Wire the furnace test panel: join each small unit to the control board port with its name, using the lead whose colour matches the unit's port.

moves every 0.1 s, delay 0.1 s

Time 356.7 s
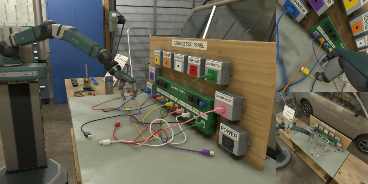C514 R487582541501596471600499498017t515524624i515570625m506543574e382500584

R498505498498498502500
R499502499499499501500
hold
hold
R499501500500500500500
hold
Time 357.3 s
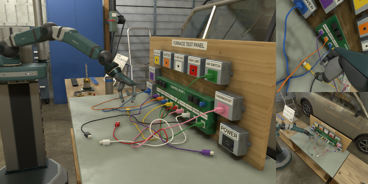C514 R487584540499595468600501502017t515524624i515570625m506543574e382501584

R500500500
hold
hold
hold
R500507505500499500500t500501500i500498500
R500515510t501505499i501495499m500500498
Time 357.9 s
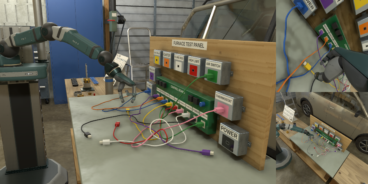C514 R487584540499595468600501502017t515524624i515570625m506543574e382501584

R500520513500498500500t501500500i500499500m500501500
R499521512t500504499i500496499m500500499
R500518507500499500500t500498501i500501501m500500501
R500515502t500503500i500496500m500500499
R500509498t501506499i501493499m500500497
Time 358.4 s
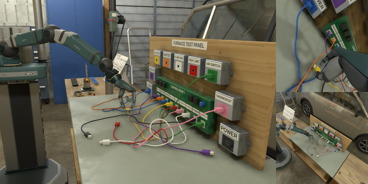C514 R487594545500595468600501504014t515527624i516568625m506543573e383504586

R500504495t500501500i500498500m500500501
R500501494500501500500t499497501i499503501
R500501494t499496501i499505501m500500502
R501500496m500501501
hold
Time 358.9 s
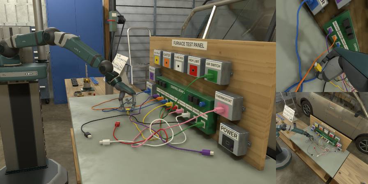C514 R487596543499595468600502503014t515527624i515567626m506543574e384508584

hold
Rt500505500i500495500
hold
Ri500494500
Rt500504500i500494500
Ri501494500
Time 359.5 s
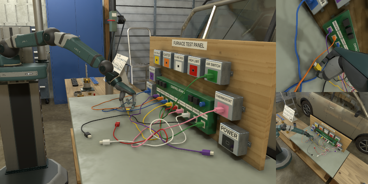C514 R487596542499595468600502503007t515531624i515563626m506544574e384508584

Rt500501500i500497499
Rt500504499i501494498m500500499
Rt501511497i502488496m500500497
Rt501513496i502487496
Rt501512497m500500497
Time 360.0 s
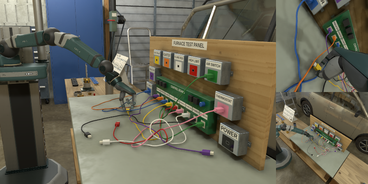C514 R487596542499595468600502503006t515531624i516560625m506544572e384508584

Rm500500497
Rm500500497
Rm500500497
R500500500502502500500
R500500498511514498500t501510497i502490497m500500497
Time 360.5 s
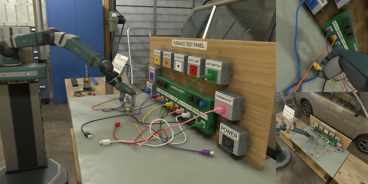C514 R487596543499595469600502502005t515531625i516559625m506544568e384508584

R500499496520526497500t501509498i502491498m500500497
R500500495522529495500t501508498i501492498m500500497
R499501496519527494500m500500497
R498501497517526493500t501507498m500500499
R497502497516525492500i501493498
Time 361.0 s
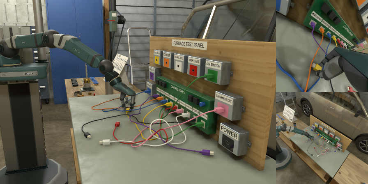C514 R487596542502600503590500456006t514531624i516560626m507544564e383510582

R497502497515525489500m500500501
R496503498515525487500
R496503498515524486500m500500501
R495504498515524484500
R494505499517526477500m500500501
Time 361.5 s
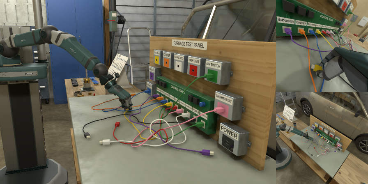C514 R487596542527594522566499424006t514531624i516560626m507544565e382505581

R493507500519528470500
R493508500518524466500
R493509500514518466500
R494509501511512469500
R496508501508508473500
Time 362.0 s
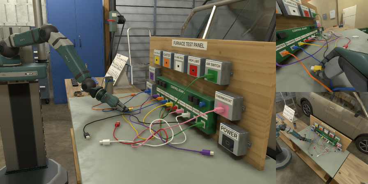C514 R486597542583551524528500404006t515532624i516561626m507544566e381506580

R497506501505504484500
hold
R499503500500500499500
R499503500
hold
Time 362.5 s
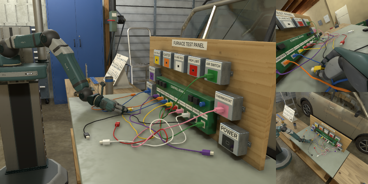C514 R486597542590537523524500403006t515532624i516561626m506544566e382510580

Rt501508498i501491497m500500501
R499501501t501514497i502485495
R499498501t502519494i503480492m500500499
R498492501m500500498
R498484500500500499500i504479492
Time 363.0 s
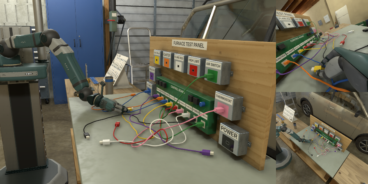C514 R486596542590538523524500403004t514533624i516560626m506544565e382509580

R497472500501501498500t503519493i504480492m500501498
R497460500502501498500
R497449501502501498500
R496442501502501498500
R496439501503501498500
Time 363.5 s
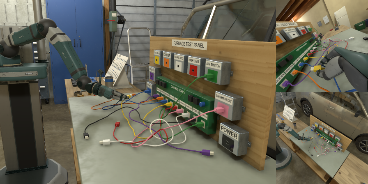C514 R484574542591534522523502403005t514533624i519560626m506545563e377491582

R496440501503501498500
R496446501502501498500
R497454501502501498500
R498466501
R499478500
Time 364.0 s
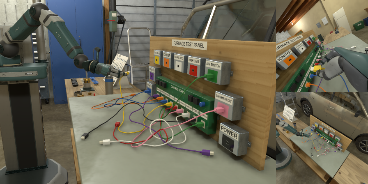C514 R482548542593530522521506402005t514533624i519559626m506545563e368474586

R499490500
R500497500
hold
hold
hold
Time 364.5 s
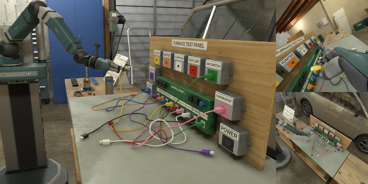C514 R482545542593530522521506402005t514533624i519559626m506545563e367472587

hold
B498500500
B490500500
B476500499
B463500498
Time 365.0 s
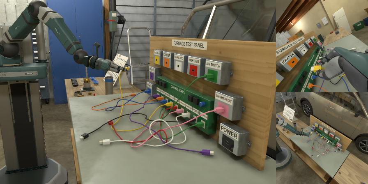C514 R481546545593530522521506402005t514533624i519559626m506545563e365472591

B459500497
B468500498
B484500499
hold
hold
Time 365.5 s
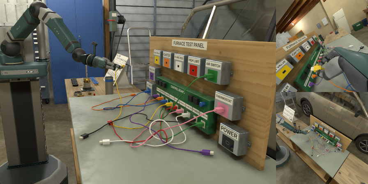C514 R476545557593530521521506402005t514533624i519559626m506545563e361472603

hold
hold
hold
hold
R507497503501499499500
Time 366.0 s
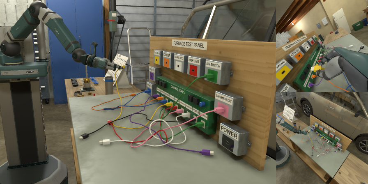C514 R476546557593530521521506402005t514533624i519559626m506545563e361472603

R516494507
R529490511503498498500
R539487515504497497500
R544486517504497496500
R545489516504497497500
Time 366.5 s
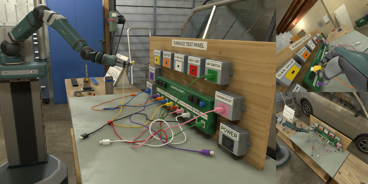C514 R490541563593525526525510404005t514533624i519559626m506545563e365476604

R540494512503497498500
R534499508
R527502504501498499500
R521503502
R513503501
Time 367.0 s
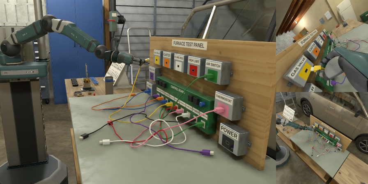C514 R509539568592522532529513405005t514533624i519559626m506545563e375492606

R507502500
R503501500
R502500500
hold
R501500500
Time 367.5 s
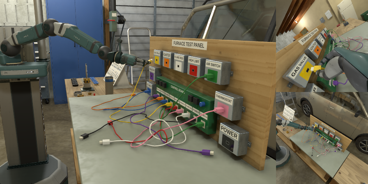C514 R512540568592522532530513405005t514533624i519559626m506545563e376495606

hold
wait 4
R500500499
hold
R499500499
hold
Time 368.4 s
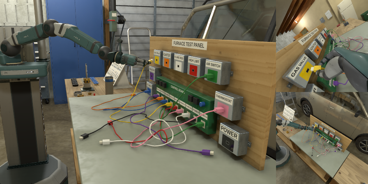C514 R512540568592522532530513405005t514533624i519559626m506545563e377496606

hold
hold
R502504501502500499500
R504509502505501499500
R505515503509502498500
R506516503510502497500
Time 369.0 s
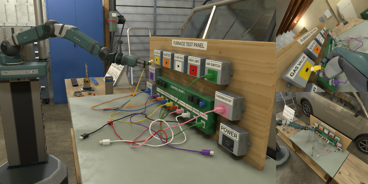C514 R513543569593519532529517406005t514533624i519559626m506545563e378499606

R507517504510502497500
R508513504508501498500
R509508504505500499500
R509503503
R507500502
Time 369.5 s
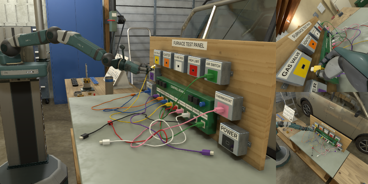C514 R517549570594511532528529408005t514533624i519559626m506545563e380507606

R505499501
R502498500
R500495499
R498493499
R497492499
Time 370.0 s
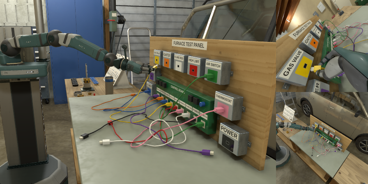C514 R519548571594511533528529409005t514533624i519559626m506545563e381510606

R498492499
R498494499
R499495500
hold
R498499500
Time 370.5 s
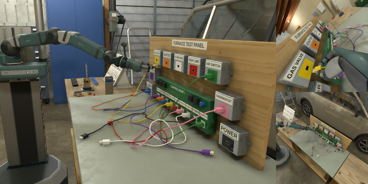C514 R518546570594512532528529408004t512533624i519559626m506545563e380507606

R496499500
R492499498500501500500
R488497497
R487492497
R490488498
